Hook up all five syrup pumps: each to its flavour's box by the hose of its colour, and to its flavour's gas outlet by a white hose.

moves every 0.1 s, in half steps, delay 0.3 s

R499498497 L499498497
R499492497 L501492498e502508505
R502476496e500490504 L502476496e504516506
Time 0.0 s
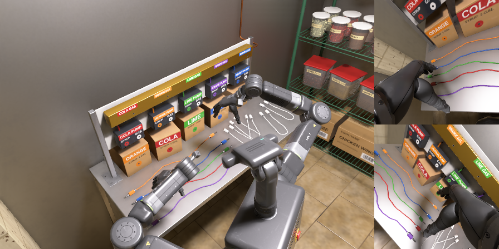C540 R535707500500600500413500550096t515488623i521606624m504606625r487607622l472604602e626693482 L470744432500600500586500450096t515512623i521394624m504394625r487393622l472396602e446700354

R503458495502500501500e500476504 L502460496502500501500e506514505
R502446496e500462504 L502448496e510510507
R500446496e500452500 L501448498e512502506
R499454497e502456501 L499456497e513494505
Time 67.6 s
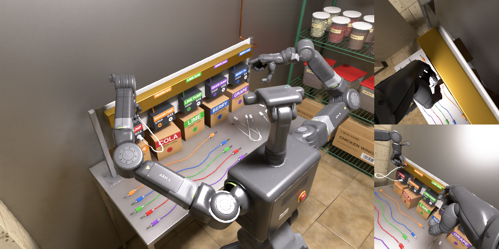C540 R567665518453588495421460547042t515509617i515588621m506543574r490540566l478539559e661689499 L436690489538574555563436544004t517467608i518441609m506455563r490457556l478458551e445666401

R504532518496540500500 L506480462i499491499r500501503l501502505e492488467
R504532522496540500500t499499500 L509480460t500504499m500500506r500501507l501501504
R505534525497540501500 L515484458m500500506
R505536525497540501500 L519488454r500501505l500500502
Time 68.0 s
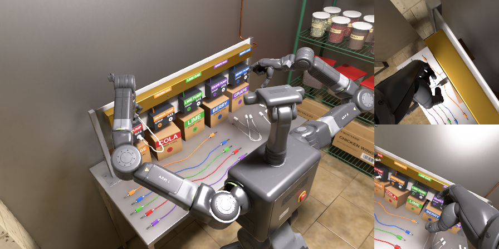C540 R568671523453588506438462569050t516502625i515591625m506543574r490540566l478539559e669683488 L436687485537574555563436544015t516474607i517433608m506456567r490459559l478459552e444665398

R505536525496540500500e496496507 L521484446m500500503r500500502
R505538525495540502500e487506520 L523480438501504503500i500501500l500500502
R505538525496540500500e484512530 L521480437503514508500r500500501
R504540527496540500500e474520543 L517482441506522514500l500500502
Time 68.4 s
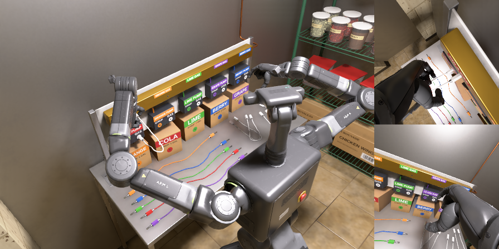C540 R570679529456588517461464584051t515502624i515591625m506543574r490540566l478539559e671679484 L440684476537574555563436544018t517476606i517429608m506456573r490460565l478460557e442664390

R503540529496540500500e465534554 L512482446509528518500
R505540530496540500500 L509482448508532520500
R505542530496540500500e439582574 L507482452508532520500
R505546530496540500500e436580564 L507482456510532521500
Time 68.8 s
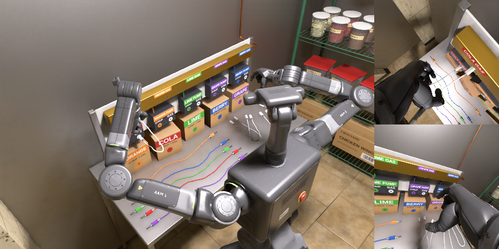C540 R571687534460588525484466593051t515502624i515591625m506543574r490540566l478539559e668681490 L444680465537575554570439536018t517476606i517430608m506456574r490460566l478460558e440664378

R505544530496540498500 L506482458510532521500
R505546530496540498500 L504484457509532522500
R504544531496540500500 L505482460509532522500
R504542531496538500500e458524525 L503486463510532521500
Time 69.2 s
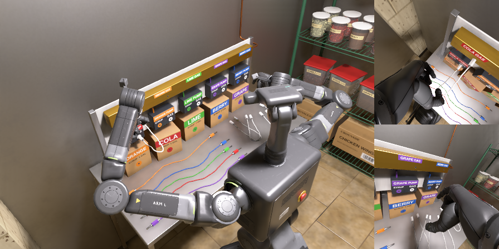C540 R573697542469589533514470594051t515502624i515591625m506543574r490540566l478539559e656695503 L446677454538578550586450512018t517476606i517430608m506456574r490460566l478460559e439666366

R503540529496534498500e477492518 L503488468509530518500
R503536524496532498500e489462512 L501488471507526517500
R506532523496530500500e495448509 L502486474508524515500
R505534525497530501500e493448510 L502488474508524515500
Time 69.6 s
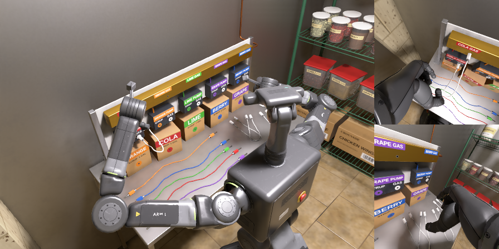C540 R574705548477590537537473589051t515502624i515591625m506543574r490540566l478539559e646705511 L447674446537580547593463491018t517476606i517430608m506456574r490460566l478460559e439669356

R505536525496528500500e486452511 L502490474508524515500
R504540527496532500500e477456515 L502488474507526517500
R505544530496536500500e468460518 L501488471509528518500
R508548533496538500500 L502488470510530521500
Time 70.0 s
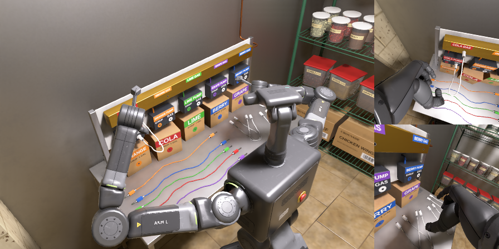C540 R575714554487591539559475577051t515502624i515591625m506543574r490540566l478539559e643696513 L447671440535582545592477470018t517476606i517430608m506456574r490460566l478460559e440673349

R508548533496538500500 L502486470510532521500
R508554533494540499500 L501488471509532522500
R507550535496540500500e449476521 L501486471511532522500
R505550534496540500500e448488518 L501488471510532521500
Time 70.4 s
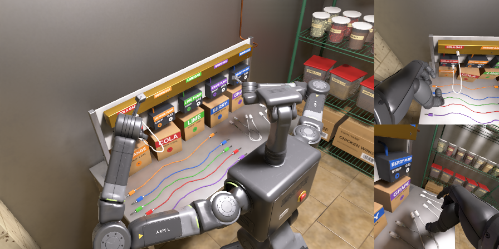C540 R577723561497592539576478560051t515502624i515591625m506543574r490540566l478539559e637688516 L448669434532584543586492450018t517476606i517430608m506456574r490460566l478460559e442676341

R505550534496540500500e446504517 L501488471510532521500
R507554535496538500500e449516516 L502488474510532521500
R507552535496538500500 L502486474510532521500e515514472
R506552532497536501500 L501488476509532522500
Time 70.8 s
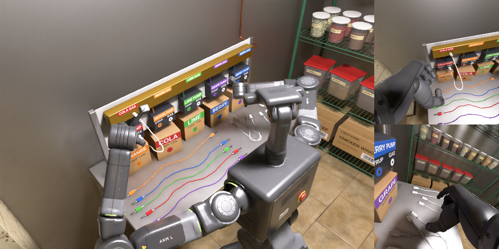C540 R579734568508593535591479536051t515502624i515591625m506543574r490540566l478539559e627685520 L448667428529586542572509431018t517476606i517430608m506456574r490460566l478460559e444680333

R505550530496534503500 L503488477510532523500
R508556529497530501500 L502492479510532521500
R508556529497526501500 L502490479510532521500
R506552523497518501500 L502492483510532521500
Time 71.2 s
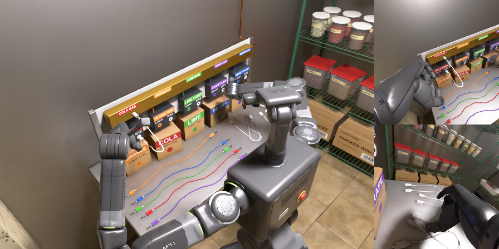C540 R580746575516594529597480511051t515502624i515591625m506543574r490540566l478539559e616688523 L448665423525588542552524418018t517476606i517430608m506456574r490460566l478460559e447684327

R504546513 L503492486510528521500
R504530506 L503494490507524517500
L502496492505518512500
R502500501 L502498496504510506500
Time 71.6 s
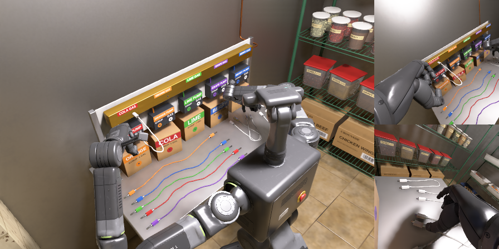C540 R581757580520595523598481495051t515502624i515591625m506543574r490540566l478539559e607695524 L448663419521588543528536411018t517476606i517430608m506456574r490460566l478460559e450686323

L501498498
hold
hold
hold
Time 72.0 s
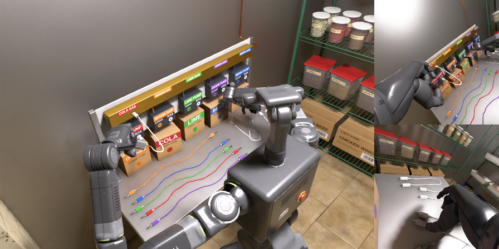C540 R581760580520595523598481495051t515502624i515591625m506543574r490540566l478539559e605697524 L448663418519588543515541410018t517476606i517430608m506456574r490460566l478460559e450687322

hold
hold
R504500502 L504498500
L506498501
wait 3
R515504501500496500500
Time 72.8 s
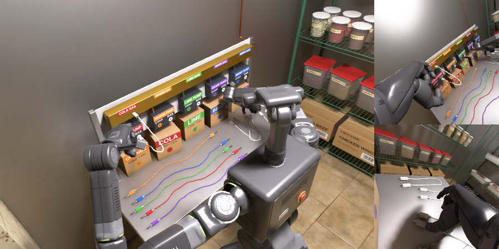C540 R582760581520595523598481495051t515502624i515591625m506543574r490540566l478539559e605698524 L448663418519588543515541410018t517476606i517430608m506456574r490460566l478460559e450687322

R528512503500492500500
R531518505500488500500
R527524505502486501500
R521532502502488501500
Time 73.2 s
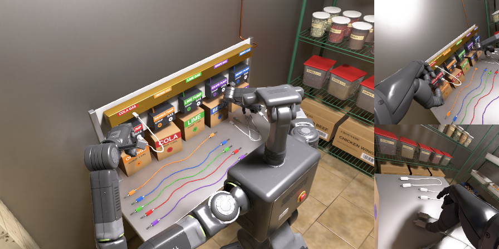C540 R582760581520595524598481496051t515502624i515591625m506543574r490540566l478539559e606698524 L448663418519588543515541410018t517476606i517430608m506456574r490460566l478460559e450687322

R513536500500492500500
R507532499500496500500
R504524500
R504512500
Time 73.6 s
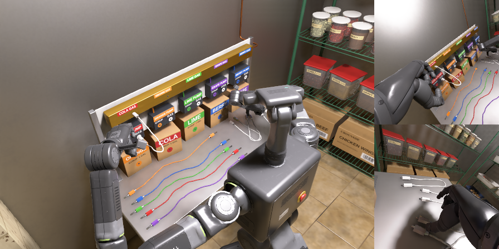C540 R588766582517595526598481505051t515502624i515591625m506543574r490540566l478539559e613699523 L449663418519588543515541410018t517476606i517430608m506456574r490460566l478460559e450687322

R506502501
R514498503
R521498502
R526500502
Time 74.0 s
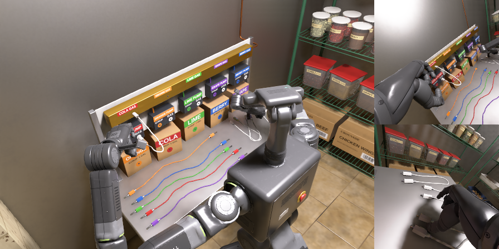C540 R589771582517595526598481507050t515502624i515591625m506543574r490540566l478539559e613701523 L448663418519588543515541410018t517476606i517430608m506456574r490460566l478460559e450687322

R526500502
R520498501
R511498501
hold
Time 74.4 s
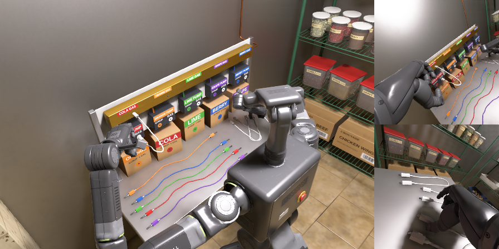C540 R592771582517595526598481506051t515502624i515591625m506543574r490540566l478539559e616701523 L448663418519588543515541410018t517476606i517430608m506456574r490460566l478460559e450687322

hold
hold
R498498499t500503499i500494493e497494501
R494498499t500505496e492494503
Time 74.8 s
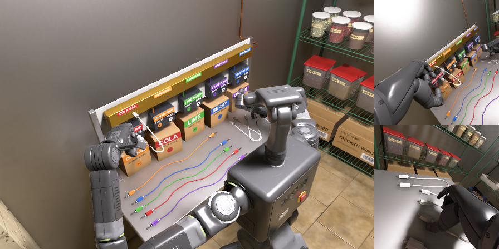C540 R596771583517595526598481507051t515502624i515591625m506543574r490540566l478539559e618701522 L448663418519588543515541410018t517476606i517430608m506456574r490460566l478460559e450687322

R491500500t500506493i500495492
R493502501t500504493i500496492
R493504501t500503493i500496492
R493504501500498500500t500505491i501496492
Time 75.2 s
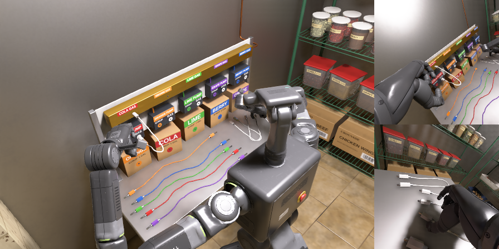C540 R595771583517595526598481506043t515506622i515585619m506543574r490540566l478539559e617700523 L449663418519588543515541410018t517476606i517430608m506456574r490460566l478460559e450687323

R495506502500492504500t500505492i501495496
R495506504501486512500t501505493i501495498
R495508504502484514500t500504497i500495500
R494508504502482514500t501505498i501495500
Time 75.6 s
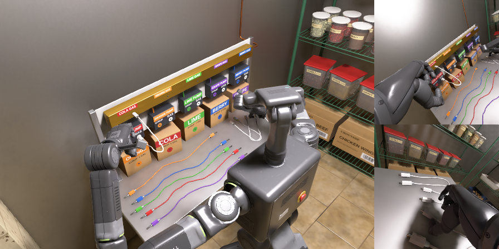C540 R594772583517595526598481507035t516511613i516580609m506543574r490540566l478539559e616701523 L448663418519588543515541410018t517476606i517430608m506456574r490460566l478460559e450687323

R494508504500482513500t501505499i501495500
R494508504500484513500t501505500i501495500
R494508504500484513500t500504500i500495500
R495506502500484513500i500495500
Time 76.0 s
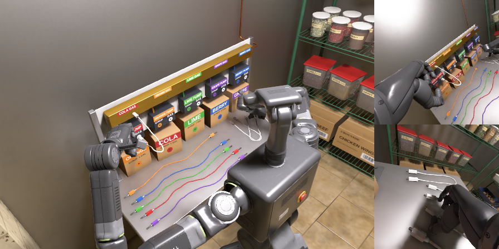C540 R592774584504596528598490519025t516518607i517572608m506543574r490540566l478539559e621700522 L449663418519588543515541410018t517476606i517430608m506456574r490460566l478460559e450687323

R494504499502488510500t500502500i500495500
Rt501503500i501495500
R496500498500500500500t501504500i501495500
Rt501504500i501495500
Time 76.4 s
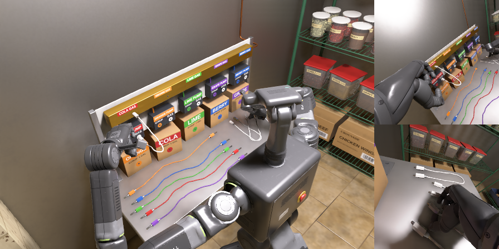C540 R590776584493596528596499529017t516523607i517567608m506543574r490540566l478539559e626700520 L448663418519588543515541410018t517476606i517430608m506456574r490460566l478460559e450687323

Rt500504500i500495500
Rt500504500i500495500
Rt500504500i500495500
Rt500501500i500499500
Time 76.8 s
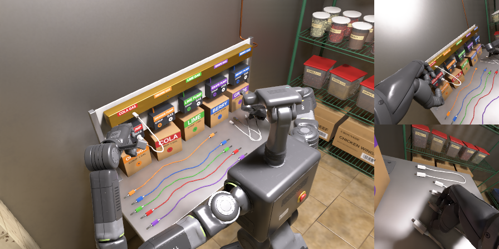C540 R589776584491596528595500531009t518527607i518560608m506543574r490540566l478539559e627700520 L448663418519588543515541410018t517476606i517430608m506456574r490460566l478460559e450687323

Rt501503498i501497498m500500499r500500499
Rm500500498r500500498l501500499
Rt500504498i501495498m500500497l501500498
Rr500501498
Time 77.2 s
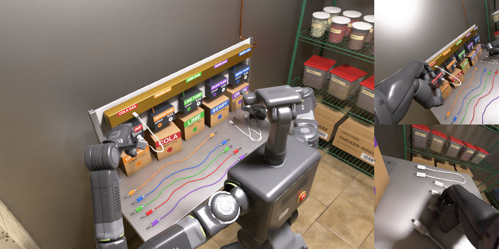C540 R589776584491596528595500531005t517530607i518557608m507543574r490540566l478539559e627700520 L449663418519588543515541410018t517476606i517430608m506456574r490460566l478460559e450687323

Rm500500498r500501498
R502502501l500500499
hold
R500500500
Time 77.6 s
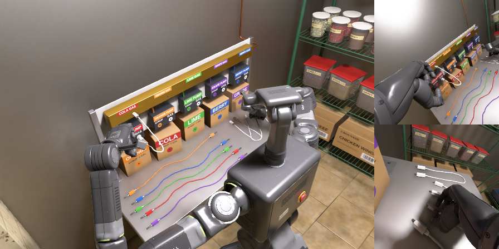C540 R589776584491595528595500531002t519533606i519555607m507543571r490541564l479540557e627700520 L448663418519588543515541410018t517476606i517430608m506456574r490460566l478460559e450687323

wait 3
Ri500498499
Rt499500500i500499500
Rt500499500i500501500
Rt500498500
Rt500497500i500503500
Rt500497500i500503500
Rt500496500i499508500m500500501r500500501l500500501
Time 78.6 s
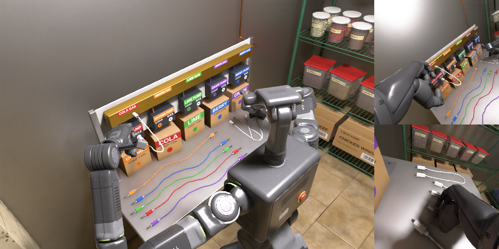C540 R589776584491596528595500531002t518533606i519555607m507543570r490541563l479540557e627700520 L449663418519588543515541410018t517476606i517430608m506456574r490460566l478460559e450687323

Rt500498500m500500503r500500502l500500502
Rt500500501
Rt499501501r500500502
Rm500500501l500500501
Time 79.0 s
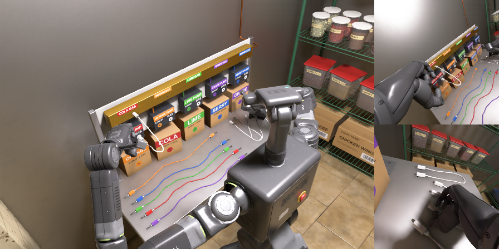C540 R589776584491596528595500531009t518528606i519561607m507543571r490541563l479540557e627700520 L449663418519588543515541410018t517476606i517430608m506456574r490460566l478460559e450687323

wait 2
R502508501
R502518501
hold
R500504500
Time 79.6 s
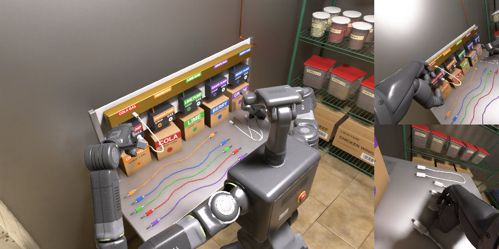C540 R589776584491596528595500531010t517529607i518564607m507543574r490541565l478540559e627700520 L449663418519588543515541410018t517476606i517430608m506456574r490460566l478460559e450687323

hold
hold
Rt500505500i500496500
hold
Ri500496500
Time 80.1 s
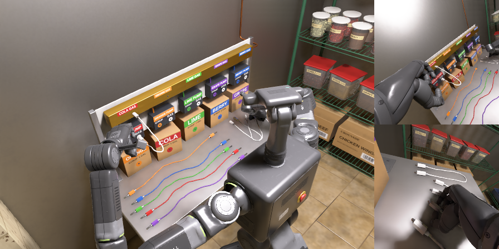C540 R589778584491596528595500531010t517529606i518564607m507543574r490541565l478540559e627701520 L449663418519588543515541410018t517476606i517430608m506456574r490460566l478460559e450687323

Rt500500499i500498499
Rt500506496i501493496m500500498r500500498l500500498
Rt501512494i502488493m500500497r500500497
Ri502489494m500500497l501500497
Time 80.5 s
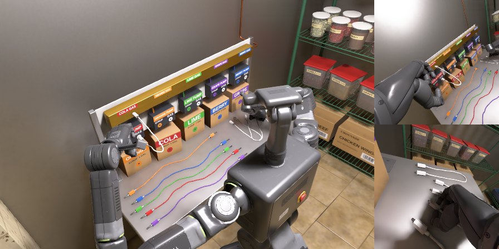C540 R589778584491596528595500531005t518532607i518561608m507543574r490541565l478540559e627701520 L448663418519588543515541410018t517476606i517430608m506456574r490460566l478460559e450687323

Rt501507498i501493498m500500497r500500497
Rt501505498i501495499m500500497r500500497l501501498
Rm500500497l500501498
Rt501507497i501493497m500500497r499500497l500500498
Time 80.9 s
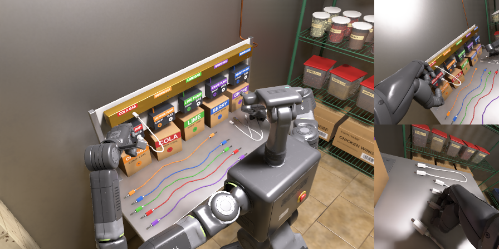C540 R589778584491596528595500531003t517534605i518559606m507543571r490541563l479540557e627701520 L449663418519588543515541410018t517476606i517430608m506456574r490460566l478460559e450687323

Rt501505498i501494498m500500497l500500498
Rm500500497r500501497l500501498
Rt501507497i501493497l500501498
Rt501509496i501491496m500501498l500501498
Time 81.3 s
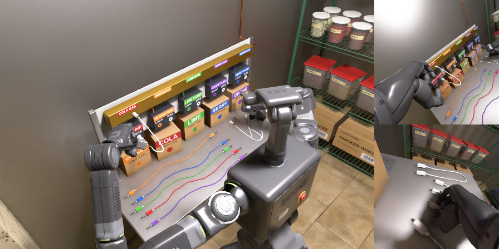C540 R589778584491596528595500531003t518534606i518560607m507543567r490541559l479540554e627701520 L449663418519588543515541410018t517476606i517430608m506456574r490460566l478460559e450687323

Rt501510495i502490495r500501499
Rt501506497i501494497r499501499
Rt501507497i501493497m500501499r499501499
Rt501505498i501495498
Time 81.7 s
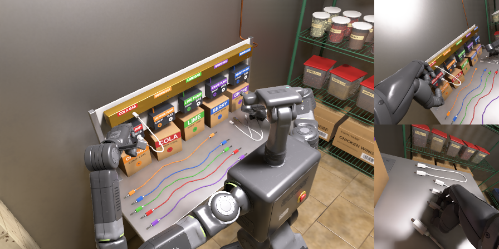C540 R589778584491596528595500531003t518534606i518559607m507544564r490542557l478541551e627701520 L449663418519588543515541410018t517476606i517430608m506456574r490460566l478460559e450687323

Rt500503499i500497499
Rt500500499i500499500m500499501
Rt500499500i500501500r501500500
Rt500498500
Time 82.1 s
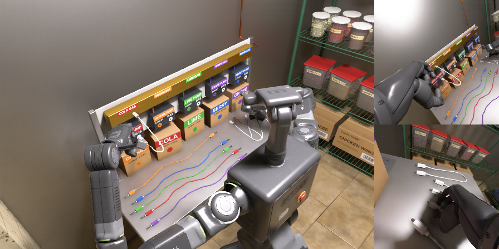C540 R589778584491596528595500531004t518534606i518559607m507545563r490543556l478542551e627701520 L449663418519588543515541410018t517476606i517430608m506456574r490460566l478460559e450687323

Rt500497500i500501499
Rt500497501i500502500
Rt499491501i499509500m500500504r500499504l500499503
Rt499490501m500500506
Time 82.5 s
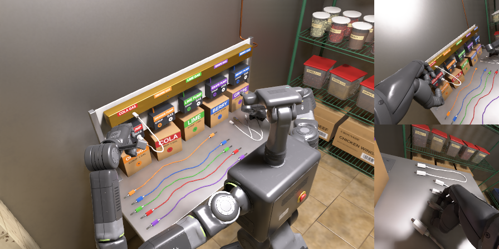C540 R589778584491596528595500531006t518532606i518561608m507544564r491542556l478542551e627701520 L449663418519588543515541410018t517476606i517430608m506456574r490460566l478460559e450687323

Rt499490501m500500506r500497504l501498506
Rm500500506r499499505
Rl500500503
Rm499500503r500501503l500500502
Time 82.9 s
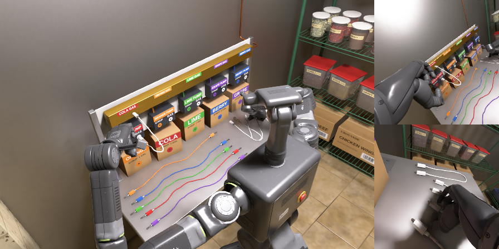C540 R589778584491596528595500531019t517523606i517569607m507544568r491541560l478541554e627701520 L449663418519588543515541410018t517476606i517430608m506456574r490460566l478460559e450687323

Rt499499500r500500502
Rt499500500m500500501r500500502
R498492499t499501500l500500501
R498478499
R495460497t500503500
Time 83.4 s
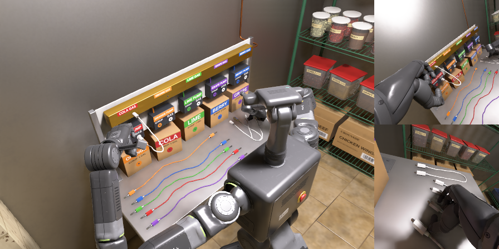C540 R589778584491596528595500531022t517520606i517570607m506544573r490540564l478540558e627701520 L449663418519588543515541410018t517476606i517430608m506456574r490460566l478460559e450687323

R491450491t501505499i501495498m500500499r500500499l501500499
R486452488t501502500i500499500m500500501r500500501l501500500
R486464488t500504499i500496499m500500499r500500499
R488478492t500499500i499503501m500500501r500500501
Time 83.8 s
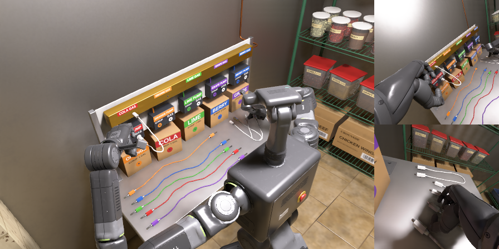C540 R589776584491596528595500531021t516521606i517570607m506544574r490540566l478539559e628700520 L448663418519588543515541410018t517476606i517430608m506456574r490460566l478460559e450687323

R496490495t500499501
hold
hold
hold
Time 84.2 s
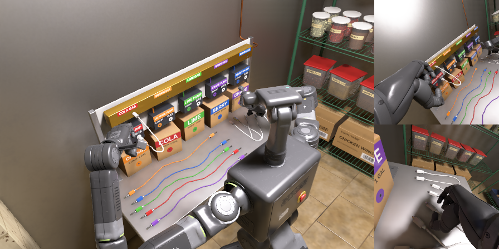C540 R586767582491596528595500531015t517525606i517567607m506544574r490540566l479539559e629697520 L449663418519588543515541410018t517476606i517430608m506456574r490460566l478460559e450687323

hold
R506506501498506499500
R514514503498512499500
R513516505496516500500
R512516504496518500500
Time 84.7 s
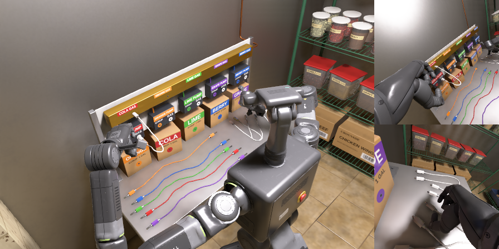C540 R586767581491596528595500531018t517524607i517570607m506544575r490540566l479539559e629697520 L449663418519588543515541410018t517476606i517430608m506456574r490460566l478460559e450687323

R508516502496518500500
R507518504496518498500e477504506
R506522505496516498500e471506508
R504528505498512499500
